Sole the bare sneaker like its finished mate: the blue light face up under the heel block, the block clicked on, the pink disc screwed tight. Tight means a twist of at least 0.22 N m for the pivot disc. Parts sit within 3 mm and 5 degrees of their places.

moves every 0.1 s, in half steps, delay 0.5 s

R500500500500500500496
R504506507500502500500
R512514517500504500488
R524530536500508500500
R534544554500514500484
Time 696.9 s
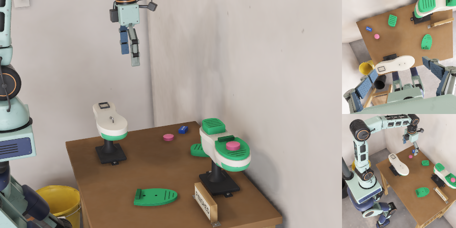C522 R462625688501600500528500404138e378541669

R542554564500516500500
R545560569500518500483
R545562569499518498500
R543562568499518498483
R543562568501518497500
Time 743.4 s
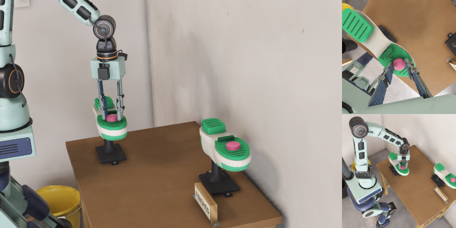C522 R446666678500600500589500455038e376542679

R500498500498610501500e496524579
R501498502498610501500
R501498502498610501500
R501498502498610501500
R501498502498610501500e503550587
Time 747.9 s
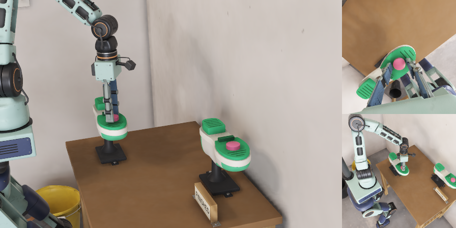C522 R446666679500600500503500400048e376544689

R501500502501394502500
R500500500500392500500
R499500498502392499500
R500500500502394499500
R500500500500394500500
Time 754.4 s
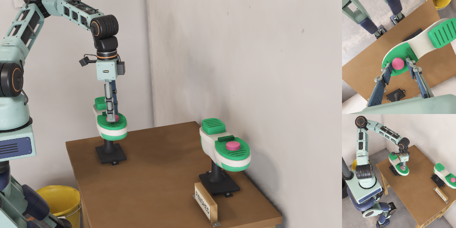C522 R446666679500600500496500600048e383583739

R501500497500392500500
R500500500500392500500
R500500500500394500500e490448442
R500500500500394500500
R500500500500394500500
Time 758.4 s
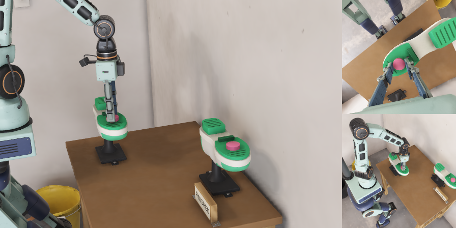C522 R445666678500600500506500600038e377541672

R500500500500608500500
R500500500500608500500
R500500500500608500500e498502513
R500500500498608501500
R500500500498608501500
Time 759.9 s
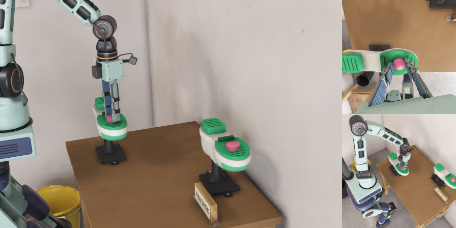C522 R446666678500600501535501406038e376543685

R501498502498606501500e500544586
R501496502498606501500
R501496502498606501500
R501496502498606501500
R501496502499606503500
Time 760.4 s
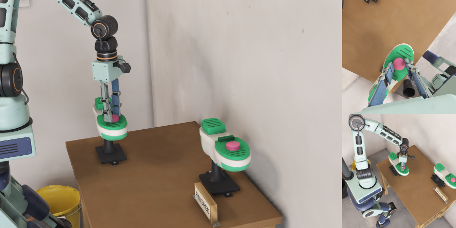C522 R446666678500600501438501421038e376549703

R501496504501608502500
R501496504500608500500
R501496504500608500500
R501496504500606500500e520562548
R503496503500606500500
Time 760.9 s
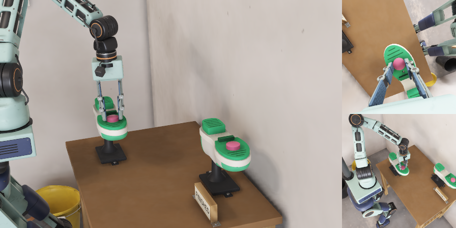C522 R445666678501600500400501500038e377560720

R503496503500600500500
R503496503500578500500
R503496503500552500500
R503496503502526499500
hold
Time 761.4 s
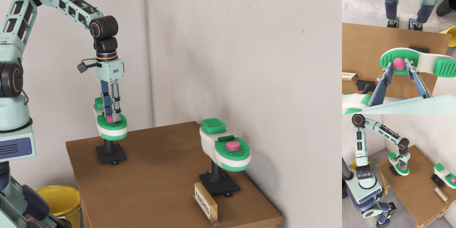C522 R445667678500600500456500590038e382579737

hold
R501496504502502499514
hold
R501496502
hold
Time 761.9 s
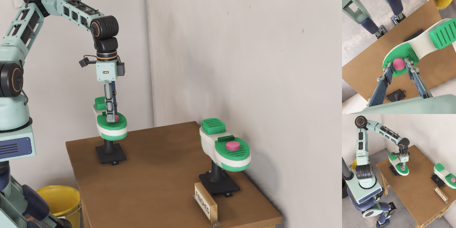C522 R445667678500600500505500600038e384585741

R499494498
R499478498
R499454498500500500512e491494499
R498428501e486486494
R498420501498500501516
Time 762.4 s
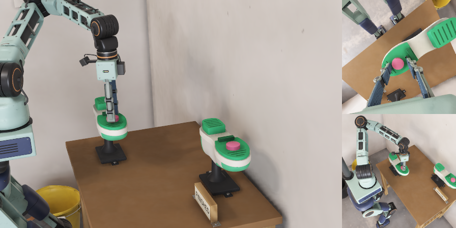C522 R446666679500600500506500600052e384585740

R500436500
R500458500
R500480500
hold
hold
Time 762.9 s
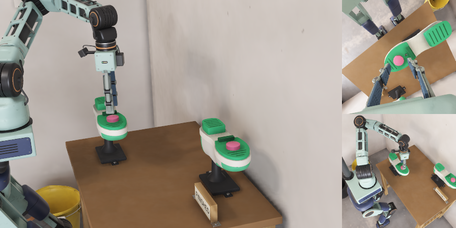C522 R446654679501600500507500600068e381581739

hold
hold
hold
hold
hold
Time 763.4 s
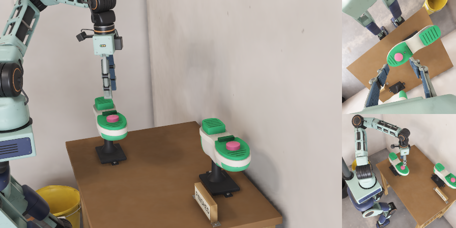C522 R445646679500600499507500600069e380580738

hold
hold
hold
hold
hold
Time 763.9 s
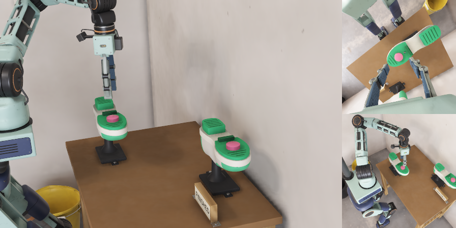C522 R445646679500600500507500600070e380580738

hold
hold
hold
hold
hold
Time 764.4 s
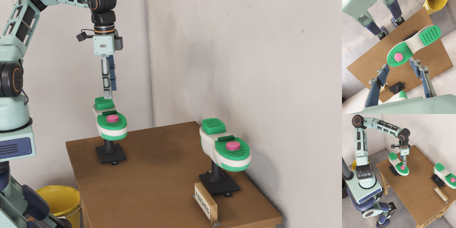C522 R445646679500600500507500600070e380580738

done
